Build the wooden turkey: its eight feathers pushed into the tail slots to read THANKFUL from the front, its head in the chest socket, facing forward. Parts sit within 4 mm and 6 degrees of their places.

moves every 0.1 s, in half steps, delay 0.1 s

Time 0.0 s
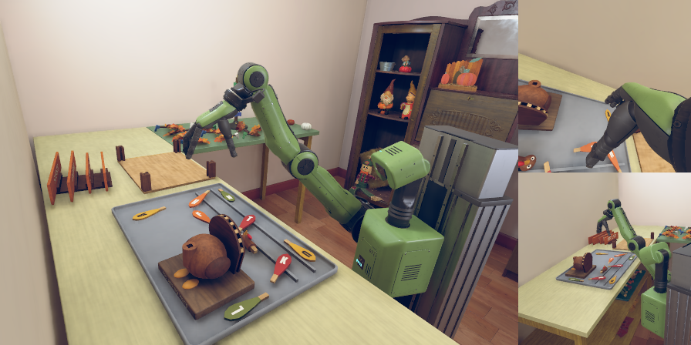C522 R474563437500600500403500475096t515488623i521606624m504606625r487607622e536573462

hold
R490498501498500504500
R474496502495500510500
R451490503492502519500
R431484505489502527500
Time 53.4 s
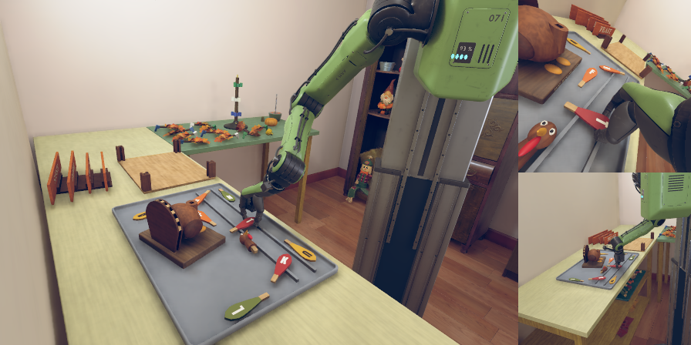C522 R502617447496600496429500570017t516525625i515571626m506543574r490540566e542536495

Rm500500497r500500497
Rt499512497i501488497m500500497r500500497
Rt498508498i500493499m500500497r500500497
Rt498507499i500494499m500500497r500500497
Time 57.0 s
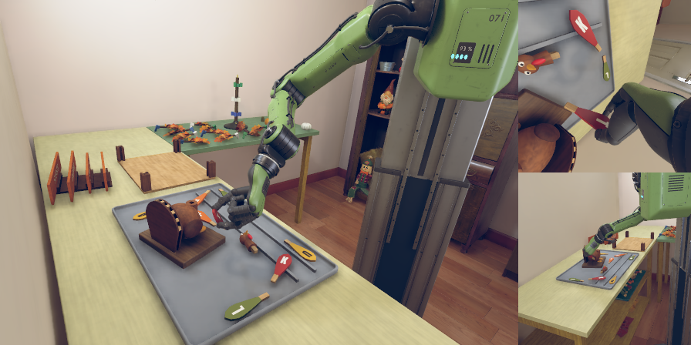C522 R485586397410541485538555425016t516526624i515569625m506545563r490543556e526528489

R499500477517440541500t501522493i503478493
R496502482516442543500t501520494i503480494
R492502485515444544500t500512497i502487497m500501499
R487504491512446545500t500511498i502489498
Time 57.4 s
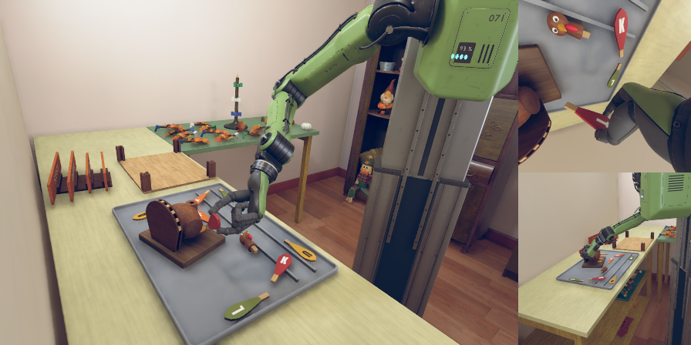C522 R484585391417516446544578455016t515526624i515569625m506545563r490543556e527527491

R480506499509452541500
R474512511507468529500t501512497
R470516518504486514500
R479512514502496505500
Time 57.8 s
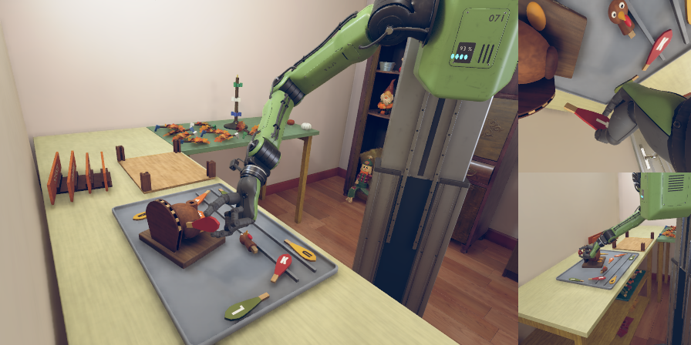C522 R480586391434501425533590472017t515526625i515570626m506546562r490543556e525525491

hold
hold
hold
hold
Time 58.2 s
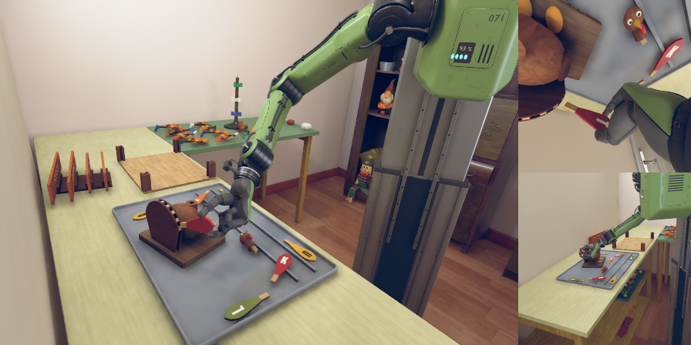C522 R479587392435500424532591473017t515526624i515570626m506546562r490543556e525525491

R496498507499496497500
R494498515498494495500
R493500512
R494502506498498499500
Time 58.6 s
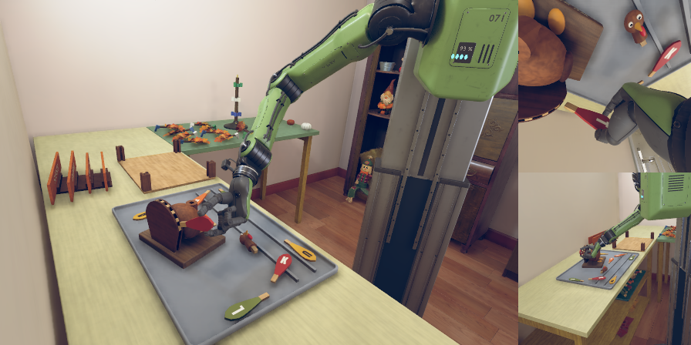C522 R478587393437501423535590473017t515526624i515570626m506546562r490543556e523522492

R495502504
R495502504
hold
R499500502
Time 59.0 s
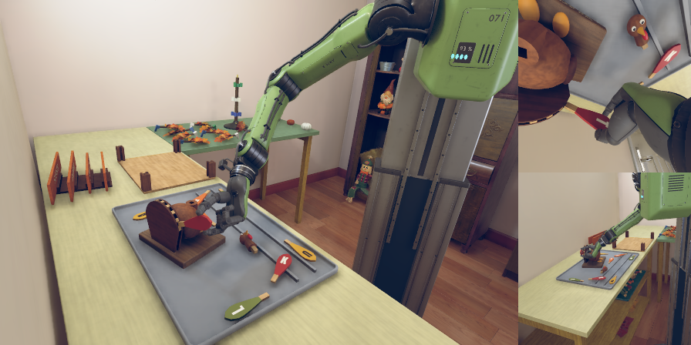C522 R477588394438501422536589473017t515526624i515570626m506546562r490543556e523522492

R497500501
R496502503
hold
hold
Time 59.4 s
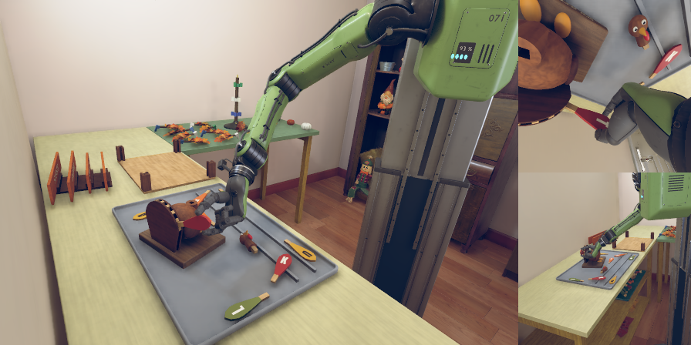C522 R476588394438501422536589472017t515526624i515570626m506546562r490543556e523522492

R499500502t501511498i502487497m500500501
hold
Rt501513497i502485496
Rt502516496i502483496
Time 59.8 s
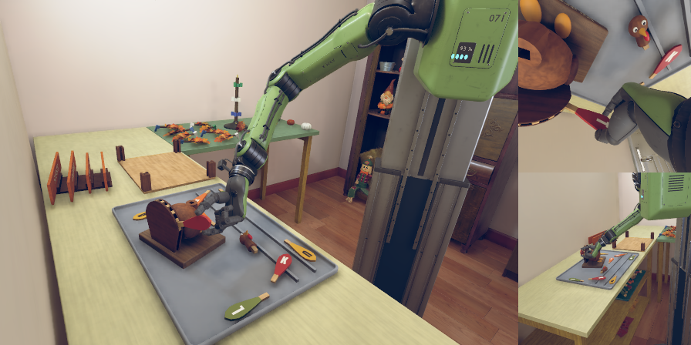C522 R476588395438501422536589472017t515526625i515570625m506546563r490543556e523522492

R499500502502500501500t502521494i503478494
R495504504504502505500i503479494
R490506506508504507500t502518495i503482495
R489506508t502520494i503480494
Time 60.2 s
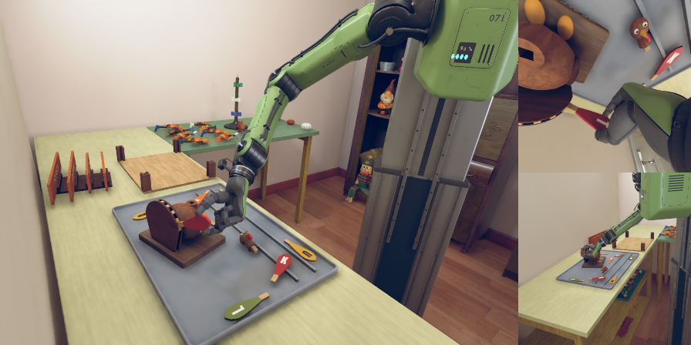C522 R475588395436502423533591475017t515526624i514569625m506546563r490543556e523522492

R488506509504502502500t502523493i504477493
R488508509502504501500t502526491i504474491
R486508509t503528490i505471490
hold
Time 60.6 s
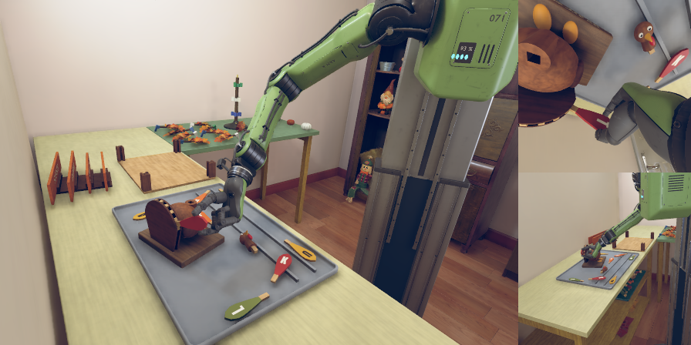C522 R473589397435502424532592475016t514526624i514569625m506546563r490543556e523522491

R495504504501502498500
hold
hold
R486504504500504500500t504521493i504478493
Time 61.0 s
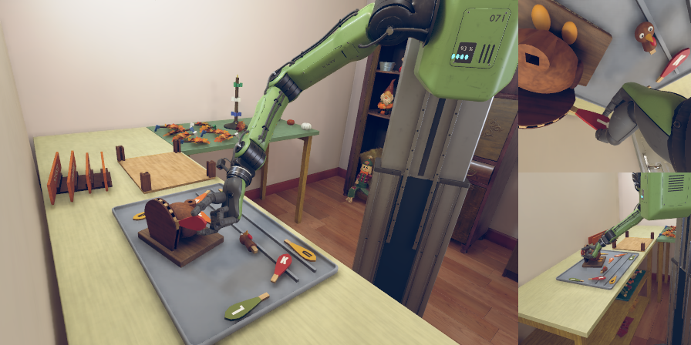C522 R473590397435503424532591475016t514526624i514569625m506546563r490543556e523522491

R480504503500506500500t501507498i501492498
R483504502500506500500t500499500i500501500
R493502501t500498500i500502500
R498500499501504498500t501497500i500503500
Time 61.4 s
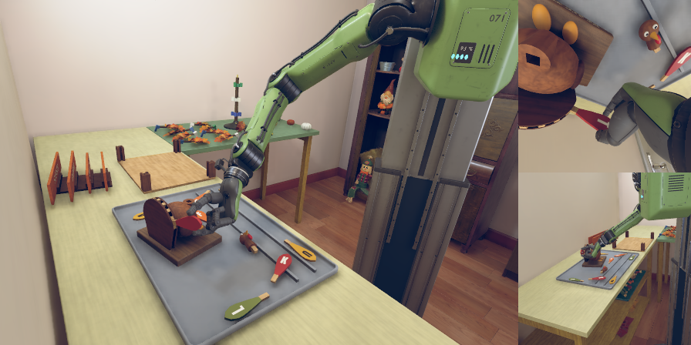C522 R471590397432502426531591474019t513525624i514571625m506546563r490543556e523523491

Rt501496500i500503500
Ri500503500
R505498496i501500500m500499504r500499504
R517492486t501499500m500498507r500497506
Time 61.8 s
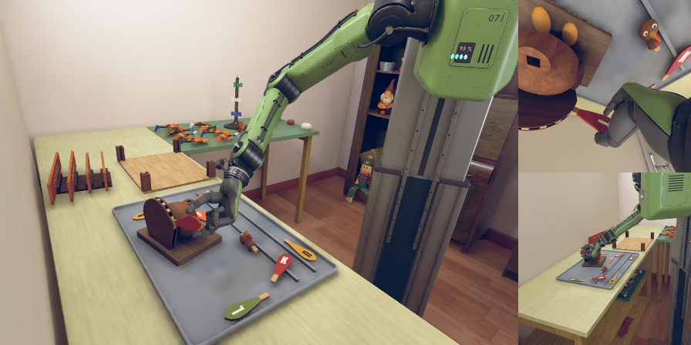C522 R471590397431503428531591474024t514521624i514575625m506545564r490543557e523523490

R527484478500498500500t501505500i501495500m500498510r500498509
R535480473499496502500t501512500i501488500
R534480475499496502500t500509500i500490500r500500504
R521488482497496501500t500505499i500494499r500500501
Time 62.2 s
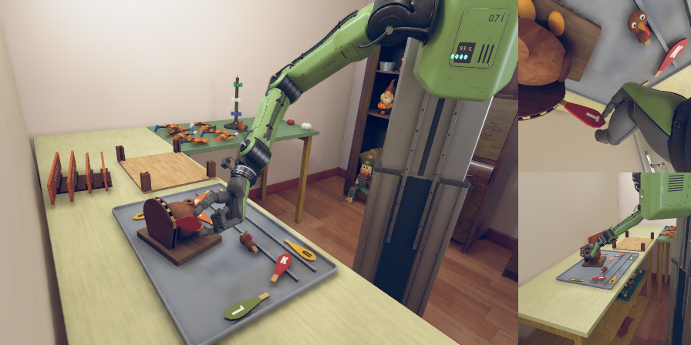C522 R476587393432502426531591474012t515528624i516566626m506543573r490541565e523524491

R508496493497496501500t500501500i500497500
R500500500t500501499i500496499
R496500503t501508498i501490497m500500498r500500498
R494502506t500499500i500499500m500500501r500499500
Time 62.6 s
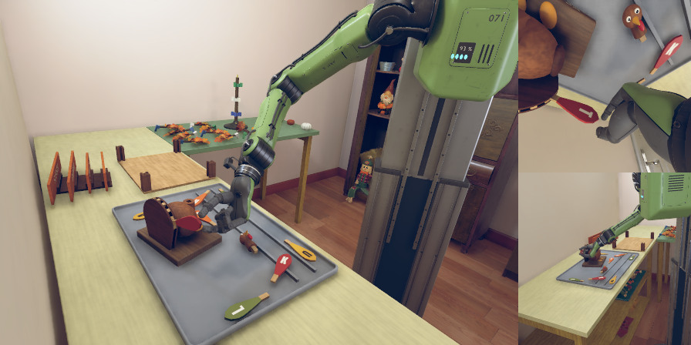C522 R478586391434501425532591474003t515533623i516558624m506543573r490540565e524524491

R492506507t500504499i500497499m500501500r500500499
R492506507t499498502i499504502m500500501r500500501
R492504507t500502500i500498500
R491504509502500501500t501507498i501492497m500500497r500501498
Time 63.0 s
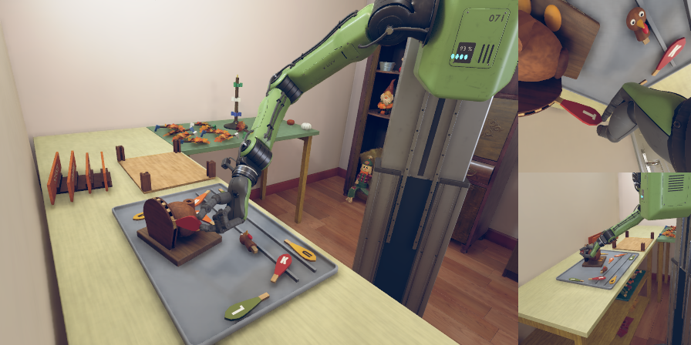C522 R476587392434501425532591474003t515534624i516560625m506543574r490540566e523524491

R491506509t500499500i500501500m500500501r500500501
R492506507i499505501m500500501r500500501
Rt500496502i499505502
Rt500498501i500503501
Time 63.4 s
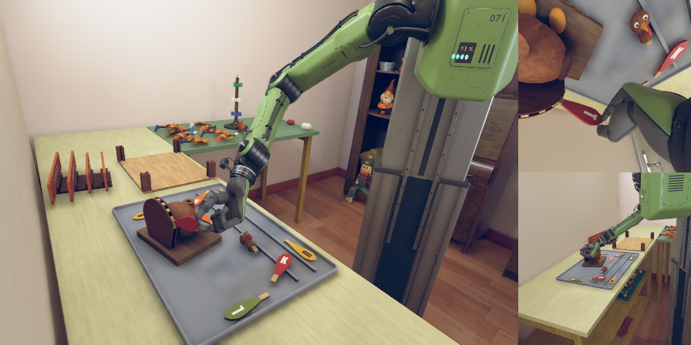C522 R475587393434501425531591474004t515533624i515562626m506543574r490540566e523523491

hold
hold
R496500503i500499500
R494500503
R491502504i500498499
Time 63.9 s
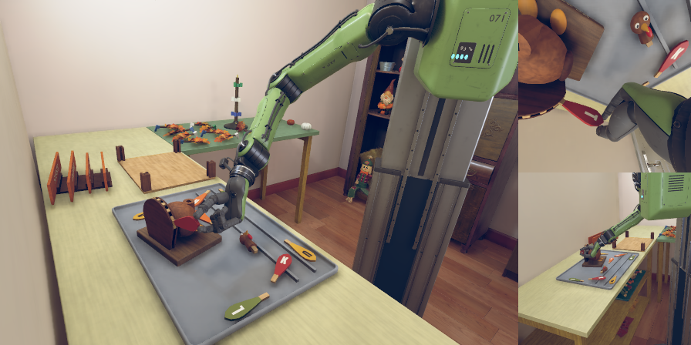C522 R475587394434501425531591474006t515533625i515563626m506543574r490540566e523523491

R489502503500502500500
R489500503
R492500502i500498500
R494502503
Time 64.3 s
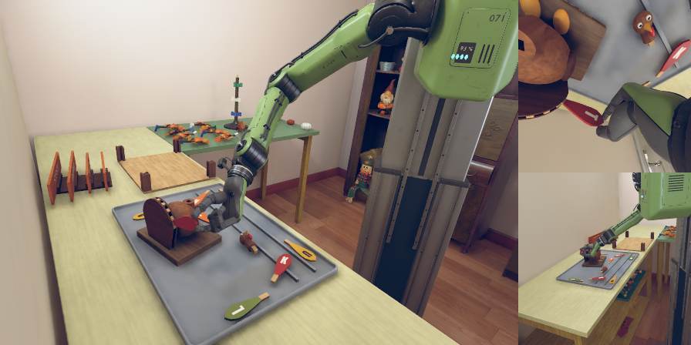C522 R473587394434501425531591474006t515532625i515563626m506543574r490540566e522523490

Ri501497499
hold
Ri501496499
hold
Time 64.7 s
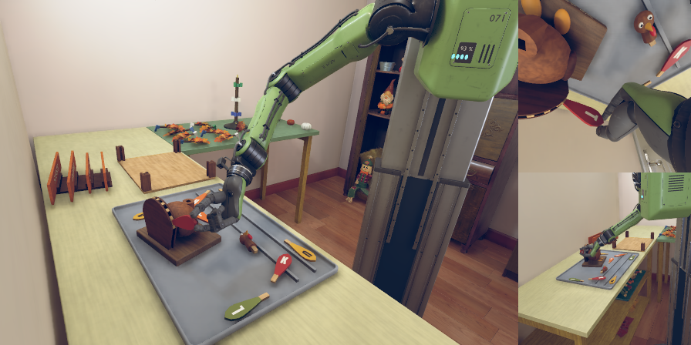C522 R473587394434501425531591474005t515532625i515561625m506543574r490540566e522523490

hold
R507498499503500499500t500492500i500506499
R518492496i500508499
R526488494504500497500i500509500
R529486493504500497500i499504501
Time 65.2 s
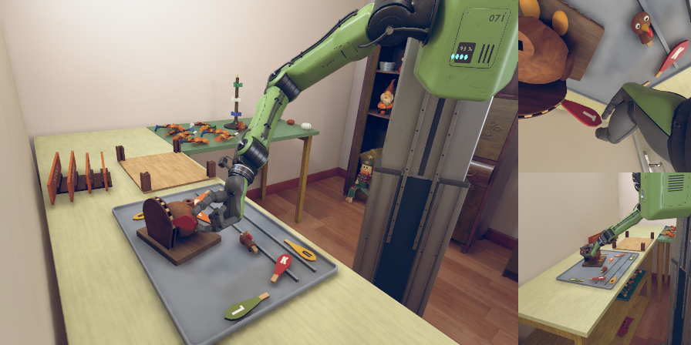C522 R475586393434503425532591475014t515526625i516567625m506543574r490540566e522522491

R519492494
R508496498
Ri500499500
R500500500
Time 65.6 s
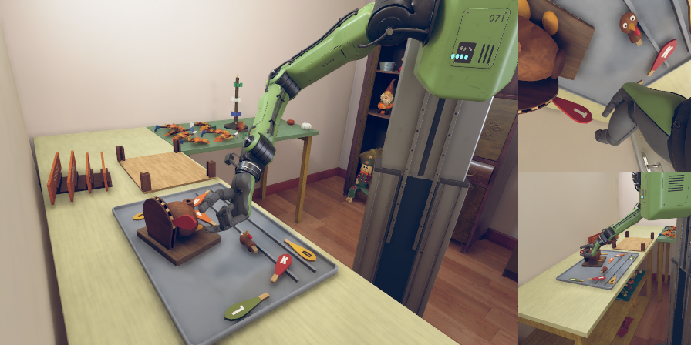C522 R479585393434504425533591476017t515525625i515570626m506543574r490540566e522521492

B500500501
R500500500 B500500508
B500500521
B500500537
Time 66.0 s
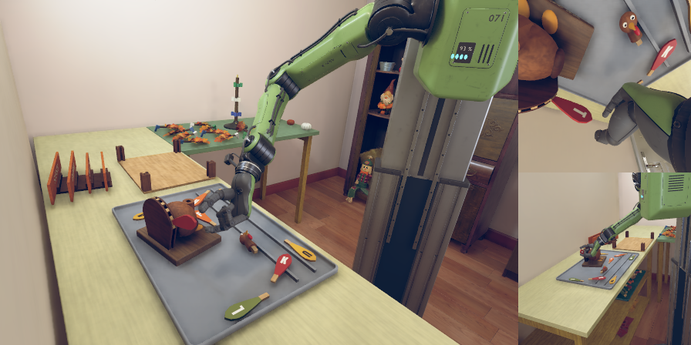C522 R479585391435504424533591477017t515524625i515569626m506543574r490540566e521521489

R502500497 B500500550
B500500561
B500500568
B500500573
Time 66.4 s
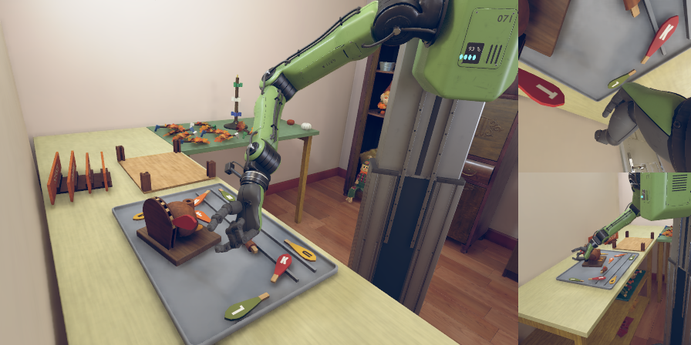C522 R490585369447504415536591482017t515524625i515569626m506543574r490540566e515521471

B500500575
B500500572
B500500568
B500500559
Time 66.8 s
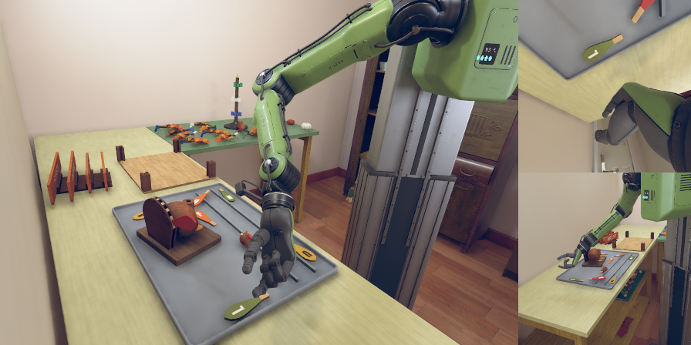C522 R507585345464504407539591489017t515524625i515569626m506543574r490540566e513521453

B500500548
B500500535
B500500521
R498500501
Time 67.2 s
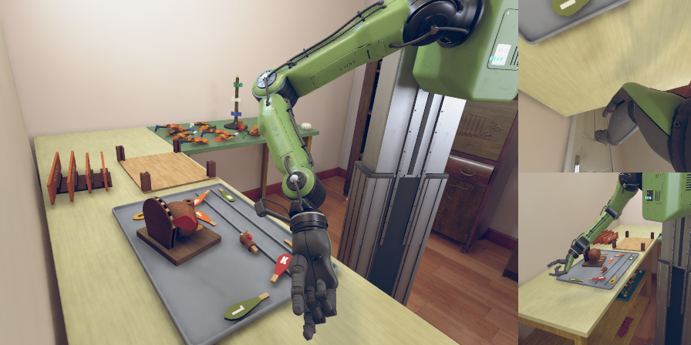C522 R524585328479504402540591495017t515524625i515569626m506543574r490540566e513521436

hold
R498500501
hold
hold
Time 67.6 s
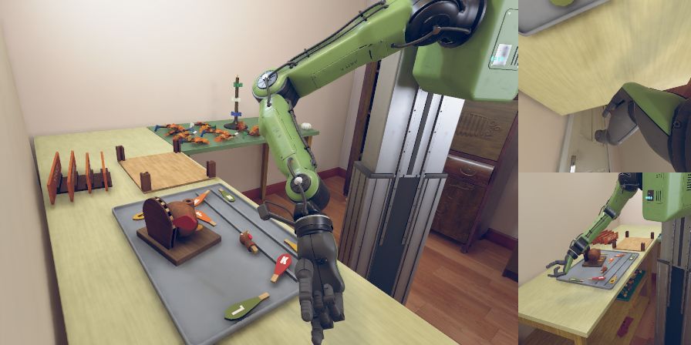C522 R525585327480504402540591496017t515524625i515569626m506543574r490540566e513521435

hold
R501500502503510493500
R501502506506520482500
R502502511508534471500
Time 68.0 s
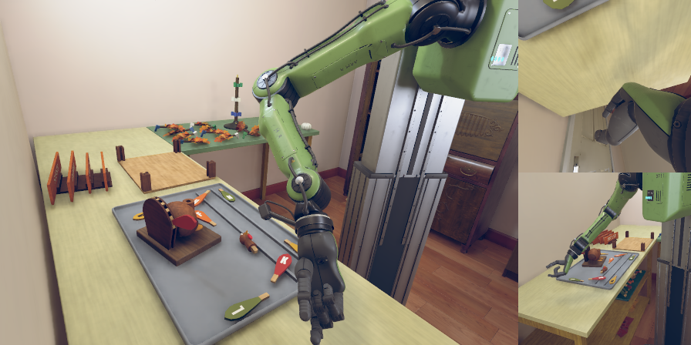C522 R525585328475506403543590495017t515524625i515569626m506543574r490540566e513521435

R501500516511546465500
R500498519511554460500
R496498521507558458500
R496498524504560457500
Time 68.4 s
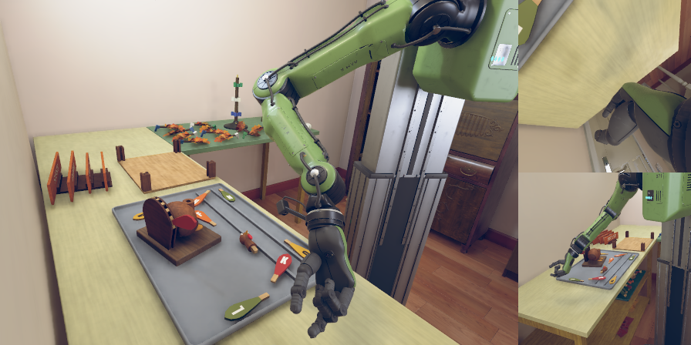C522 R523586332445525421564574479017t515524625i515569626m506543574r490540566e513521435

R497498525503560458500
R497498525501562460500
R495498526497562462500
R495498529496562463500
